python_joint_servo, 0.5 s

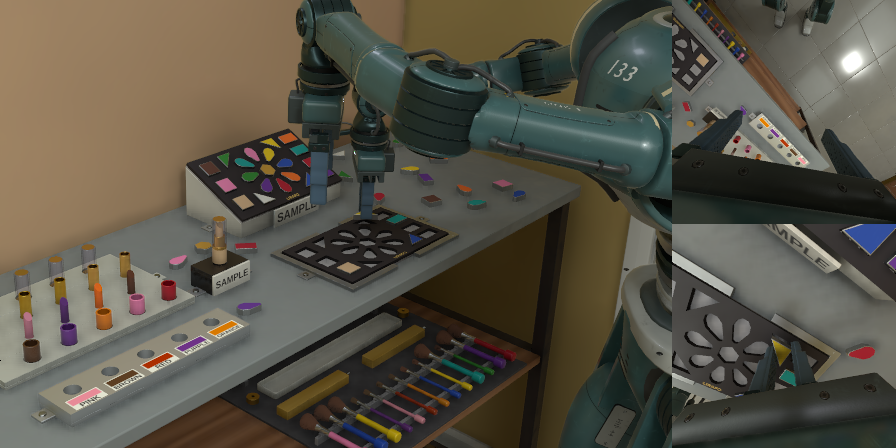R joints 30 64 -40 86 -112 81 5, 429 -455 874, 1 1 -100, 13 -99 0, 21. L joints 102 14 -92 82 -78 92 -112, 481 17 1125, 0 0 -100, 0 100 0, 110. Torso joints 478. Base. Camera 400 1348 1672, 4 -91 -42, -100 -6 3
right.servo_j([0.516, 1.122, -0.696, 1.503, -1.948, 1.414, 0.091])
right.gripper.move(0.021)
left.servo_j([1.782, 0.251, -1.611, 1.432, -1.370, 1.611, -1.959])
left.gripper.move(0.110)
torso.move(0.478)
base.move(0.000, 0.000, 0.000)

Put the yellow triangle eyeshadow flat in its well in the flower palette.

right.servo_j([0.513, 1.116, -0.700, 1.497, -1.954, 1.407, 0.090])
right.gripper.move(0.019)
